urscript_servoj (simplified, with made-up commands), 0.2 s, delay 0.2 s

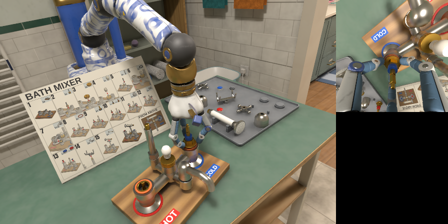R joints 1 61 5 55 -5 64 145, 680 15 110, 1 0 -100, -78 -63 0, 40, tips 0 -28 146, 24 14 146, -24 14 147. Torso joints 596. Base. Camera 1071 -266 498, -74 43 -52, 56 81 -13
servoj([0.0147, 1.0603, 0.0842, 0.9618, -0.0816, 1.1166, 2.5236])
rq_move(183)
set_thumb([0.000, -0.028, 0.146])
set_index([0.024, 0.014, 0.146])
set_middle([-0.024, 0.014, 0.147])
set_torso([0.596])
set_base([0.000, 0.000, 0.0000])

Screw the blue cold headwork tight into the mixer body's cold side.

servoj([0.0800, 1.0705, 0.2297, 0.9614, -0.2220, 1.1263, 1.7480])
rq_move(182)
set_thumb([0.000, -0.029, 0.147])
set_index([0.025, 0.015, 0.147])
set_base([0.000, 0.000, 0.0001])
